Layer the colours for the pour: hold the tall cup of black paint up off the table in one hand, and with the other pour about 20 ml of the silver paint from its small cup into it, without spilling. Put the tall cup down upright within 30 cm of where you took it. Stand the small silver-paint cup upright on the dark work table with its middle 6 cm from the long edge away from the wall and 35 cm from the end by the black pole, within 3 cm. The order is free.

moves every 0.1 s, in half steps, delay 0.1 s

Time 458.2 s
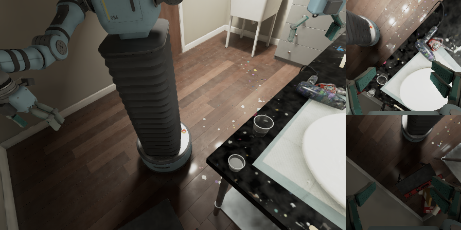C547 R381599342500600500600500491120e386561399 L619584407500600500600500491120e567528438

hold
L499502502
L497512508506496499500
L494528517513488499500
L491548530523480498500
L488564537529476495500
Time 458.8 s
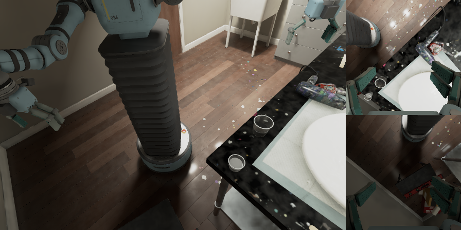C547 R381599342500600500600500491120e386561399 L618588409501600506600500496120e567529439

L486576544534472488500
L482584543533470481500
L480586535528472471500
L478586524522476462500
L473582502509480453500e508552529
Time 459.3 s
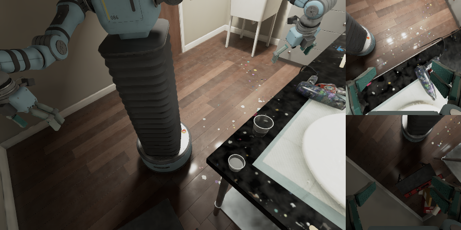C547 R381599342500600500600500491120e386561399 L614609419512593535596480519120e569537443

L465578480492484450500e505558529
L454572449472488451500e502560530
L440562426454490456500e501556529
L423548406436490466500e498556522
L407528393424490478500e494550520
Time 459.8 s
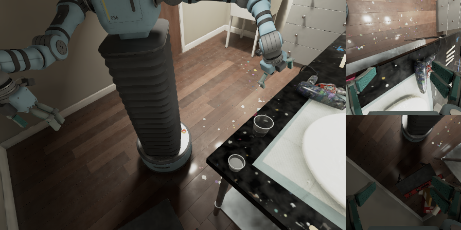C547 R381599342500600500600500491120e386561399 L602627409547585522576448539120e570551450

L395508390417492489500
L389492396416492501500
L390476408421492512500
L399466424430494517500
L413462440440496519500
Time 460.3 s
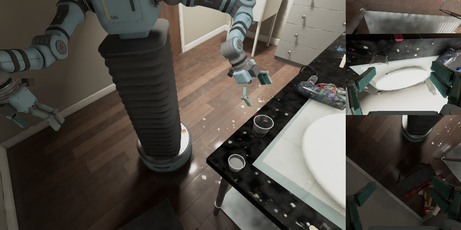C547 R381599342500600500600500491120e386561399 L575625383552579468567485572120e568564455

L436468459456498517500
L460478474472498511500
L483492489487500506500
hold
hold
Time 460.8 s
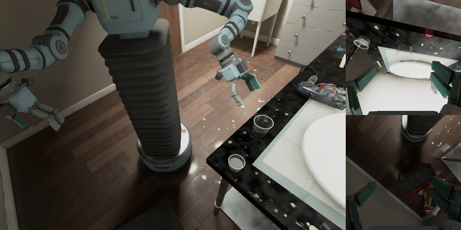C547 R381599342500600500600500491120e386561399 L563619375546571447566513574120e566568456

hold
hold
R505500496495496497500 L506516494499500497500
R512500493489494495500 L511534486498500496478
R522502488483490494500 L520558477494498494500
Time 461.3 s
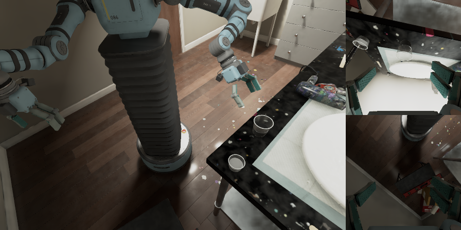C547 R381599341501600498600498493120e386561399 L564622374547571447566512574120e566570457

R531502482478486490500 L527574470493498493500
R536504478473482487500 L534576462494500494500
R537504479470480488500 L538568455
R536502480470482488500 L534552462
R536502480471482486500 L526538471498500499500
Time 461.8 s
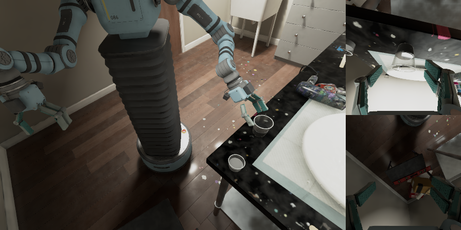C547 R390600337512596476599490508120e387572403 L572639364550567445566512574098e551592456

R536502480471482486500 L518526479
R537502483470480488500 L515520484498500499464
R539502484468480487500 L508512491
R537500486469482485500 L502500497
R536500488473482487500 L500488500
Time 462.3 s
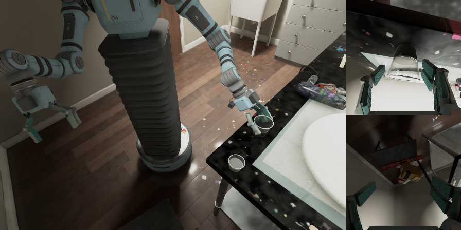C547 R400600332528585455594483528120e388582408 L576645360550566444566512574078e547596451

R530500491476484489500 L500474500
R520500494482490491500 L502458501
R511500498489494495500 L500448500
L500452500
L500464500
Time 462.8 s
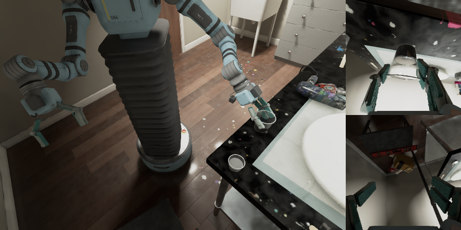C547 R406600330539574446590483541120e388588413 L576636360550566444566512574064e551592452

L500480500
hold
hold
L500498500
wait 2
L486494496500504500500
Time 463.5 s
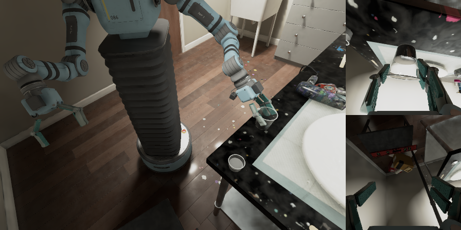C547 R406600330539574446590483541120e388588413 L576632360550566444566512574064e553589452

L469488490500510500500
L444480483500518500500
L427474477500524500500
L411470472500528500500
R500500500498500499465 L403466469500532500500
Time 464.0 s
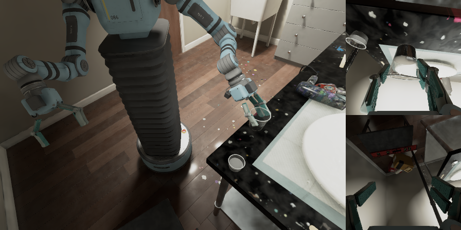C547 R406600330539574446590483541120e388588413 L566629357543566439574512566064e552591451

R506500502495498497500 L399464469499534502500
R513500501490494496500 L397464468499534502500
R522500502483490494500 L399466469500534500500
R530500505476484489500 L399464469500536500500
R536500507473482487500 L399464469499534502500
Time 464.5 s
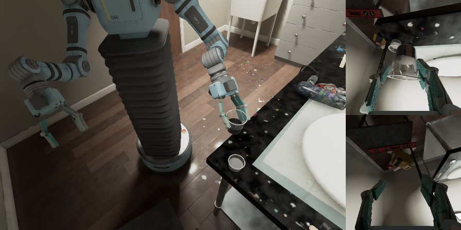C547 R409600330543569442588483545085e388591415 L541620348525567430590511543064e542599444

R539500506471482486500 L397464468499534502500
R539500506471482486500 L399464469499534502500
R539500506470480488500 L401464470499534502500
R539500506470480488500 L399464469499536502500
R539500506471482486500 L401466470499534502500
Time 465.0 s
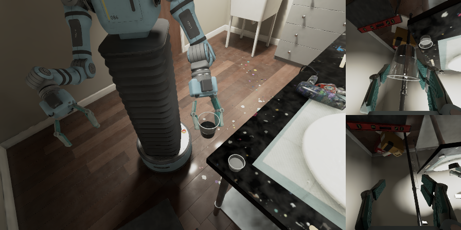C547 R419600332560548436577488563085e389599423 L515611340503567425598512514064e526604433

R539500506471482486500 L400464471499534502500
R538500508470482488500 L400464471500534500500
R538500508470480488500 L398464470500534500500
R539500506471480486500 L401466473499534502500
R543500504471482486500 L401464473499534502500
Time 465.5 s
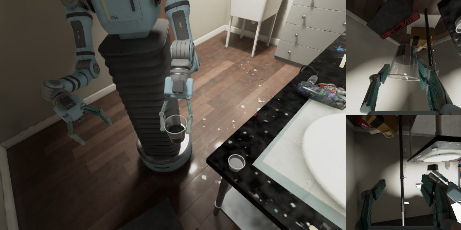C547 R429600333575523438565498576085e391602428 L489602331481567428598511484064e506602419

R550498499470482488500 L400464471499534502500
R565498487475484491500 L406466473499530502500
R579498472481488493500 L420470477501526503500
R580500463489492495500 L438476482499522502500
R569500463 L458484487499516502500
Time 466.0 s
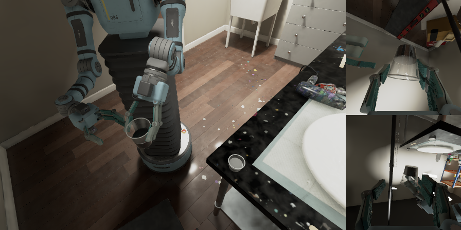C547 R444600331584501446553511584085e397598422 L465594324462567436590512458064e491593407

R553500470 L479492496
R542498475
R532498480 L501498503500500500500
R527500484
R516500489
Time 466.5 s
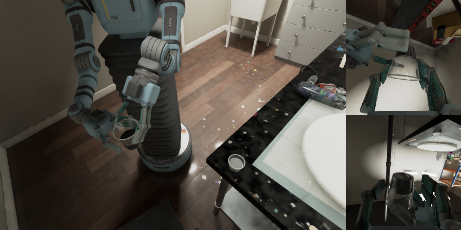C547 R458600324585499448552512584085e403586412 L459592322457567439587512452064e489590405

hold
hold
R500500500502500501468
hold
hold
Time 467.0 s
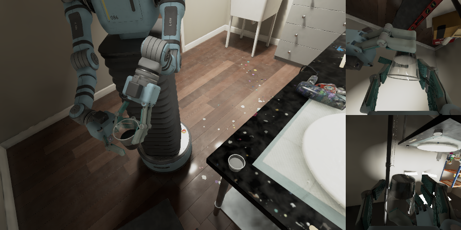C547 R460601322585500447552512584082e403582409 L459592322457567439587512452064e489590405

hold
hold
hold
R501498503498500499496 L497500501
hold
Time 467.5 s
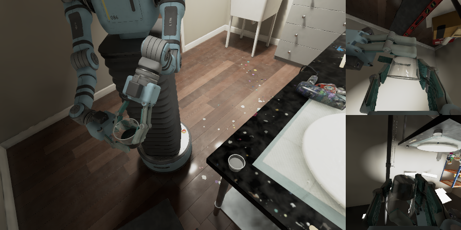C547 R460601322585500447552512584056e403582409 L459591322457567439587512452065e489590405

hold
R502498501
hold
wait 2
L497500501500500500527
hold
